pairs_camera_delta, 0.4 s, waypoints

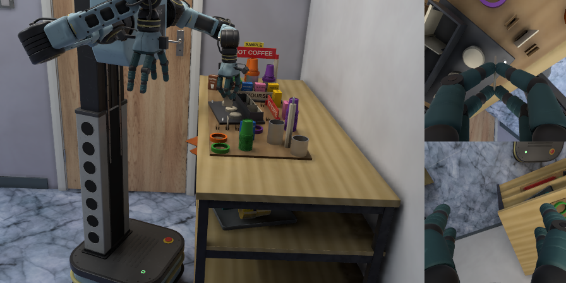R -169 -161 1168, -6 92 39, 35 -35 87, 112, tips 19 -66 131, 19 66 131, -19 66 131, -19 -66 131. L 65 -184 1733, -1 92 39, -66 29 -70, 0, tips 19 7 130, 19 -7 131, -19 -8 130, -19 6 131. Base. Camera 619, 6 -92 -39

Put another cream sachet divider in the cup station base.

R: position x=+0 y=+0 z=+0 rotation rx=-0.1 ry=+0.0 rz=+0.1 thumb thumb_x=+0 thumb_y=+0 thumb_z=+0 index index_x=+0 index_y=+0 index_z=+0 middle middle_x=+0 middle_y=+0 middle_z=+0 ring ring_x=+0 ring_y=+0 ring_z=+0 | L: position x=+55 y=-33 z=+70 rotation rx=+0.1 ry=-27.4 rz=-14.3 grip=+1 thumb thumb_x=+0 thumb_y=-9 thumb_z=-4 index index_x=+0 index_y=+14 index_z=-7 middle middle_x=+0 middle_y=+15 middle_z=-8 ring ring_x=+0 ring_y=-15 ring_z=-8 | base forward=+0 left=+0 turn_left=+0.0
